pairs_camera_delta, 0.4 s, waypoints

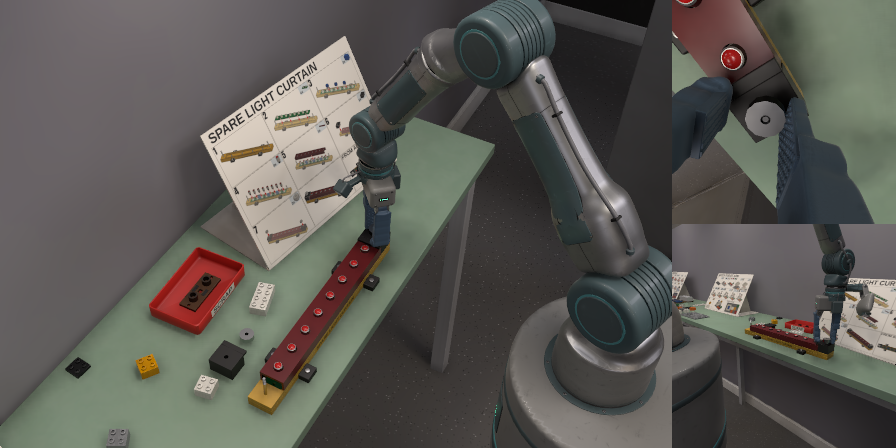R 74 1 1696, 1 70 72, -22 -70 68, 37. Base. Camera 1276, 0 -70 -71

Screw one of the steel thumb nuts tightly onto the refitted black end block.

position x=-1 y=-14 z=-12 rotation rx=-0.1 ry=+0.2 rz=+0.0 | base forward=+0 left=+0 turn_left=+0.0
